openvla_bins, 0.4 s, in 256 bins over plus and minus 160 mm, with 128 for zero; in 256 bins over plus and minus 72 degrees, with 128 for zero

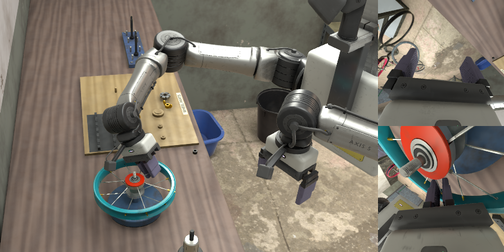R -101 122 1333, 44 82 37, -77 14 62, 10. L 199 116 1018, -5 80 60, -64 -48 60, 94. Base. Camera 1830, 5 -80 -60

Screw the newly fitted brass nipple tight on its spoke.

129 129 128 175 107 190 23 128 128 128 128 128 128 255 128 128 128
